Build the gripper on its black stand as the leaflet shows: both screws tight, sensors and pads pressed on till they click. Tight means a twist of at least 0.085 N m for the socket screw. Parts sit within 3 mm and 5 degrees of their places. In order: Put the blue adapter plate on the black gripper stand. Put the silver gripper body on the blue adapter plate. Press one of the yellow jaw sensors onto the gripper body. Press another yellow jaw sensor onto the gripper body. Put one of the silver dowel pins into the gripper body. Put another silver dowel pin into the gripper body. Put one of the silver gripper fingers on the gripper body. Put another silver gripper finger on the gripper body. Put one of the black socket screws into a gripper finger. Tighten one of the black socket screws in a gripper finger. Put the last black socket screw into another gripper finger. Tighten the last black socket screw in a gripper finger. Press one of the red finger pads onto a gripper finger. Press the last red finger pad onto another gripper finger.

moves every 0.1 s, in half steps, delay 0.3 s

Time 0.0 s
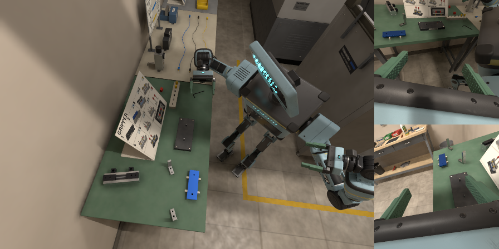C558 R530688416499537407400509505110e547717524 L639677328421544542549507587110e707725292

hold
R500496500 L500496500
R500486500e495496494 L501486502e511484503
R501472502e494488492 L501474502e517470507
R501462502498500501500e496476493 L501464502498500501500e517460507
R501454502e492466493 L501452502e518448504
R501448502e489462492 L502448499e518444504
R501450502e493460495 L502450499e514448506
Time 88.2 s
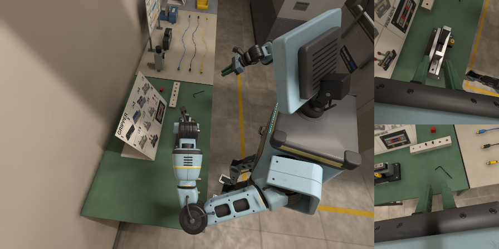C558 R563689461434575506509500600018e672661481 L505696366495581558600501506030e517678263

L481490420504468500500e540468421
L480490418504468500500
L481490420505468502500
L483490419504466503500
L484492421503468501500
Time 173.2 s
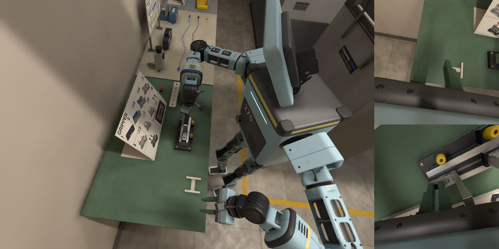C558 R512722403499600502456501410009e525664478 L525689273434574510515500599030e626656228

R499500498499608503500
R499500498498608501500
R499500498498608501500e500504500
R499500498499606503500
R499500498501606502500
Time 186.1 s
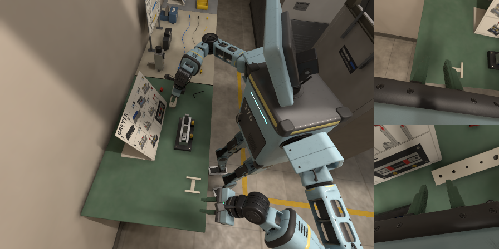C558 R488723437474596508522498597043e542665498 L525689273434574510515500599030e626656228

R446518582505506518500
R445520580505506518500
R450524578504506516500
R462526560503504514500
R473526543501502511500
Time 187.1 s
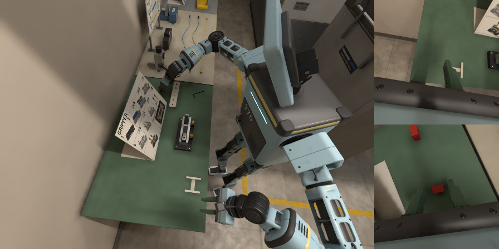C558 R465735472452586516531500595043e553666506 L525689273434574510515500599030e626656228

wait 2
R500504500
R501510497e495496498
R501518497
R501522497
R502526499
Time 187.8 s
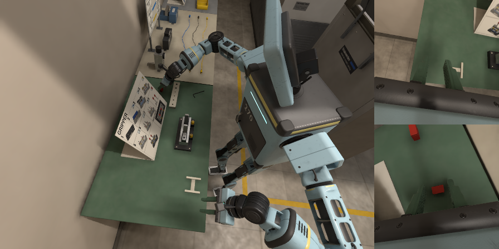C558 R465735472451586516531500595043e553666505 L525689273434574510515500599030e626656228

R500528500500498500500
R500522500
R500512500
hold
R500502500
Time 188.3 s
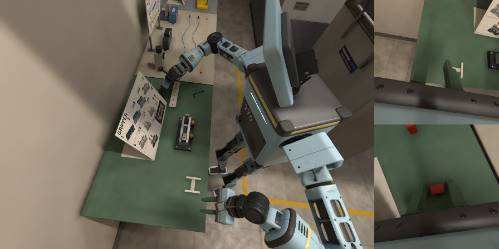C558 R465742472451586516530500595043e552667504 L525689273434574510515500599030e626656228

R500500500500500500460
R500500500500500500460
R500500500500500500460
R500500500500500500470
hold
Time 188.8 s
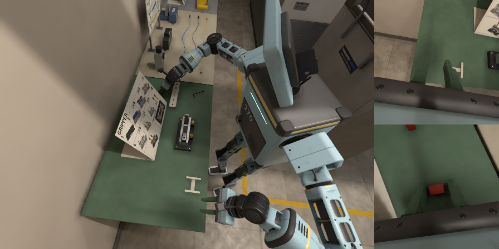C558 R465743472451586516530500595037e551668504 L525689273434574510515500599030e626656228

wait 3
R500492500
R501480497
R505462488500494500500
R509448475502488499500
R517440455500478500500
R524442438500468500500
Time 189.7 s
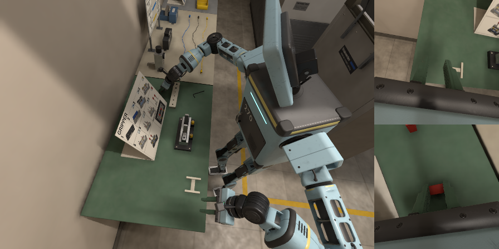C558 R465741472451586516530500595027e552667505 L525689273434574510515500599030e626656228

R527448430500464500500
R528456432500464500500
R528460429500464500500
R528464429500464500500
R528468429499464498500
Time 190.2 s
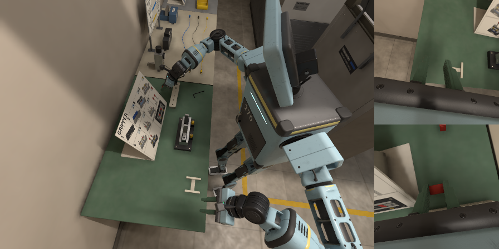C558 R470726459449586505507499600027e555663507 L525689273434574510515500599030e626656228

R529470431499464498500
R529470431500464500500e487490493
R529470431500464500500
R529468431500464500500
R529472431499464498500
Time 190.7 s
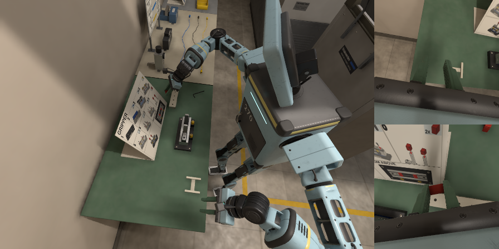C558 R478716439451586487473499596027e554662507 L525689273434574510515500599030e626656228

R529470431500464500500
R531470430500464500500
R532470432500466500500
R530470432499466498500
R532470432499464498500e464492474
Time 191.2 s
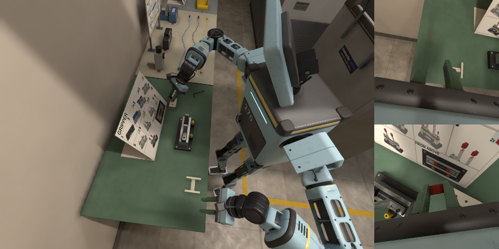C558 R487708420458586472442498581027e548661503 L525689273434574510515500599030e626656228

R532470432500464500500e463490472
R532472432498464501500e463494467
R532472432498464501500e463494463
R533478433499464498500
R533480433499464498500
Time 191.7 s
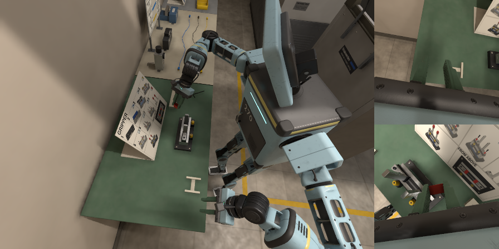C558 R496700401470586460418498557027e539659496 L525689273434574510515500599030e626657227

R531486434500464500500
R530494437500466500500
R525510449500474500500
R519522463500480500500
R510524481
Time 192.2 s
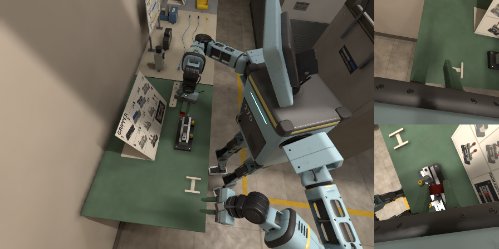C558 R505694383486586452403499525027e528659484 L525689273434574510515500599030e626656227

R503518494498496501500
hold
hold
hold
hold
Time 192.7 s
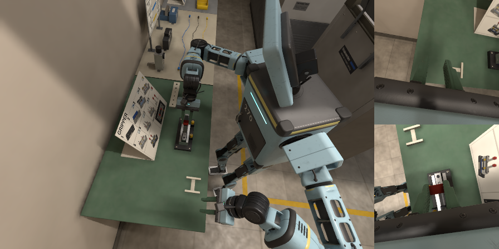C558 R509698374494586450400499510027e524662478 L525689273434574510515500599030e626656227

hold
R498504501
R498506501501500497500
R498510501
R499514498
R500516500
R500516500
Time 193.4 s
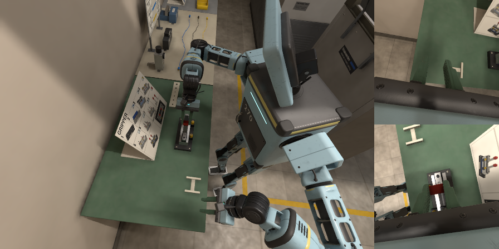C558 R509699374495586450400500510027e524662478 L525689273434574510515500599030e626656227

R500514500
R500514500
R500514500
R500512500
R500508500
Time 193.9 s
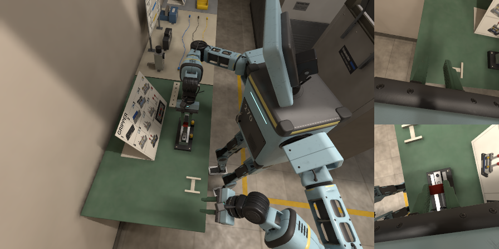C558 R509703374495587450400500510027e524664478 L525689273434574510515500599030e626656228

R498506501
hold
hold
hold
R500508500
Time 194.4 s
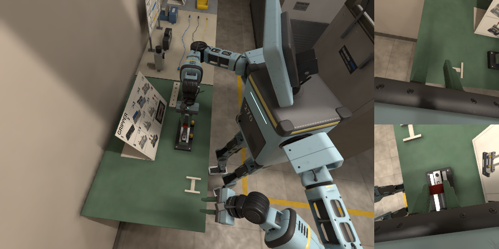C558 R509706374495586450400500509027e524666478 L525689273434574510515500599030e626656228

R500510500e498496496
R499516498503500501500
R498522496504500500500
R498524496
R498524496
R498526496
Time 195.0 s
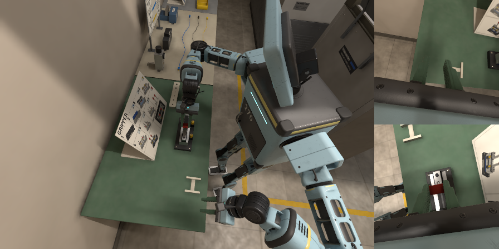C558 R509706374495586450400499509027e524665478 L525689273434574510515500599030e626656228

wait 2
R499518498
R499512498
R498504501502500499500
R498498501
hold
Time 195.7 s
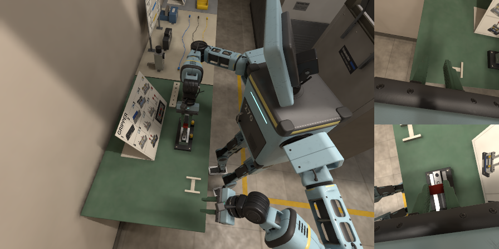C558 R509706374494586450400499509027e524665478 L525689273434574510515500599030e626657227

hold
hold
hold
hold
R498498501500500500510
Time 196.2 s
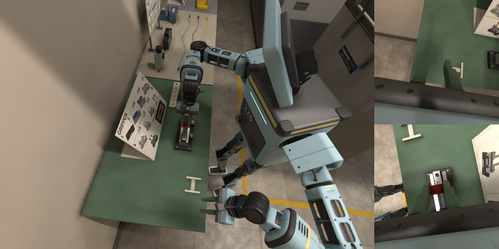C558 R509706374495587450400499510027e524665478 L525689273434574510515500599030e626656227

hold
R501500502
hold
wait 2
R500490500
R500478500
